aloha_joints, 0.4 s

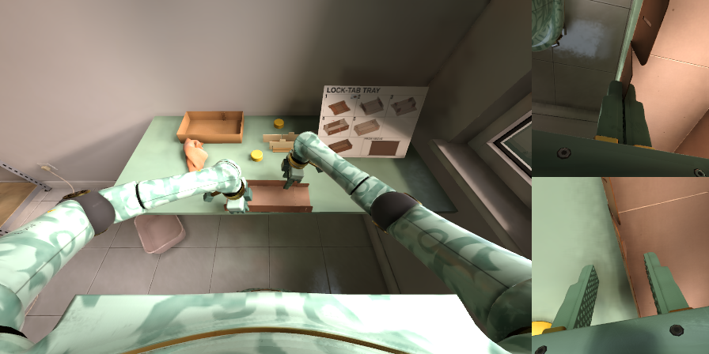R joints 50 11 -51 62 78 -96 -26, 533 -82 801, 1 22 -98, -100 2 -1, 45. L joints 54 28 -81 95 81 -86 -1, 417 74 799, 3 -18 -98, 100 -2 3, 0. Torso joints 366. Base. Head 0 54. Camera 129 0 1393, 58 0 -81, 0 -100 0
[0.951, 0.483, -1.405, 1.651, 1.415, -1.505, -0.009, 0.00, 0.876, 0.192, -0.889, 1.075, 1.366, -1.675, -0.447, 0.41, 0.366, 0.000, 0.000, 0.000, 0.000, 0.948]

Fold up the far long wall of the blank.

[0.950, 0.483, -1.405, 1.650, 1.415, -1.502, -0.011, 0.00, 0.913, 0.161, -0.878, 0.992, 1.429, -1.733, -0.454, 0.06, 0.366, 0.000, 0.000, 0.000, 0.000, 0.948]
